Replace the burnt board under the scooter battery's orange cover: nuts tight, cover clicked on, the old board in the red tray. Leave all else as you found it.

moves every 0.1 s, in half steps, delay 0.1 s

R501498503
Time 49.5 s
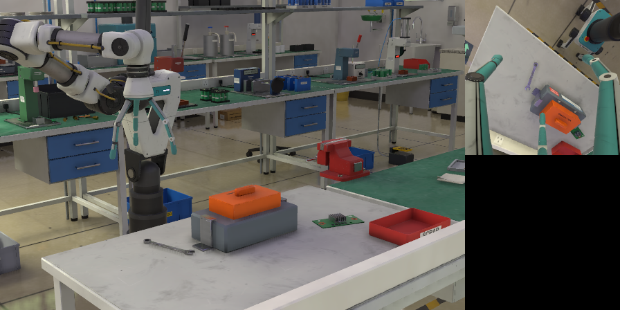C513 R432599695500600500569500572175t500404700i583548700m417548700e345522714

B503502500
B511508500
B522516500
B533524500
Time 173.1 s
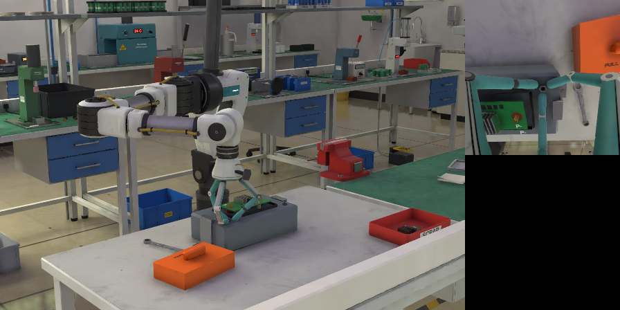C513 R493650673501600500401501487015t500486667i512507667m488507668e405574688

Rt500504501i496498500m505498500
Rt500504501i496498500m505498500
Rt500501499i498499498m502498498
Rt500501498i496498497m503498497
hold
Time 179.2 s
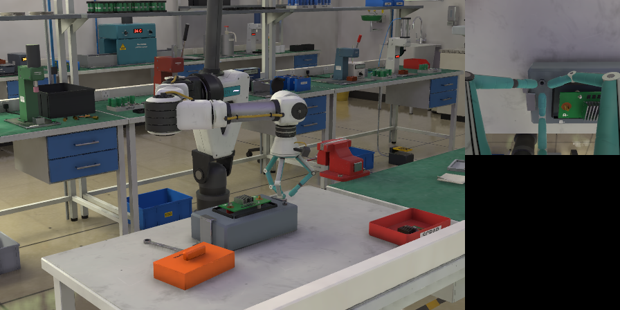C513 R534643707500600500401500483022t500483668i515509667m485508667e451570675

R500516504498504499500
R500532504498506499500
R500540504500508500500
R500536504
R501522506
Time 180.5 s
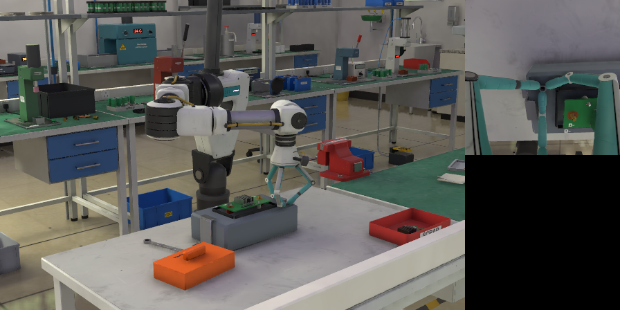C513 R534650708500600500401500487011t500489667i511506668m489506668e451573675

Rt500499500i499499499m501500499
Rt500501499i497498498m504498498
Ri496498497m504498497
Rt500502499
Ri497498498
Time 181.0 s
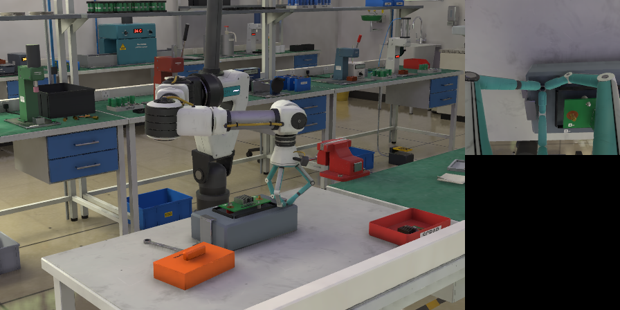C513 R534650707500600500401500487010t500489666i510506667m490505667e451573675

hold
hold
R499492502
R499482502
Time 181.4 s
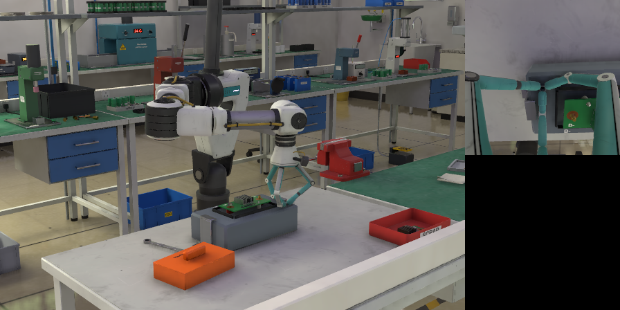C513 R534650707500600500401500487009t500489666i510506667m490505667e451573675

R499464502
R495450504498496499500i497499499m503498499
R472446506498476499500
R444452509500452500500e438478503
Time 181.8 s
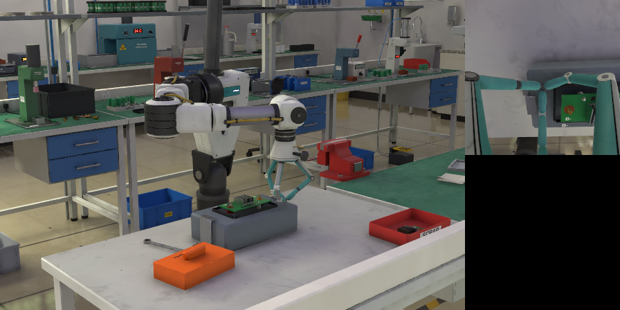C513 R533644708501600500401501484010t500489666i510506667m490505667e450571675

R415466510499428502500
R403482511499418502500
R417496511499426502500
R438506508500446500500
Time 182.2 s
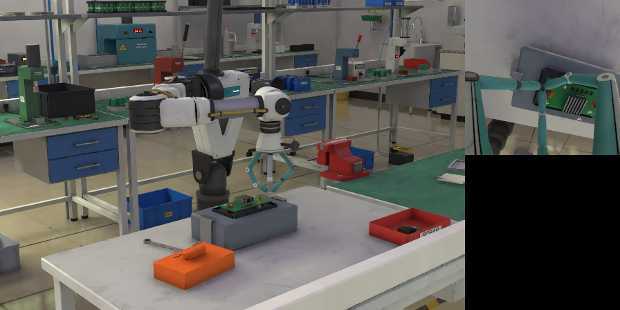C513 R521640708501600500412500452010t500489666i510506667m490505667e440569676

R465508506502468501500
hold
hold
hold
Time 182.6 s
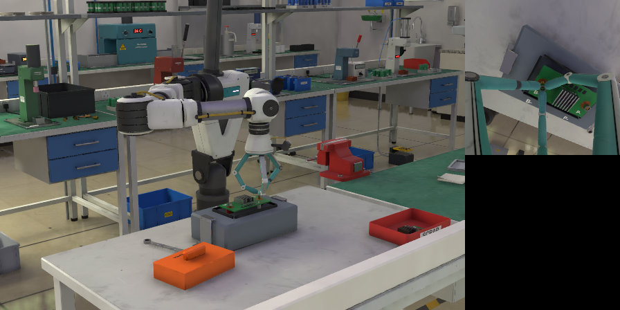C513 R515641709500600500423501436010t500489666i510506667m490505667e432570677

hold
R501502503
R501506503
R501510503
R501510503
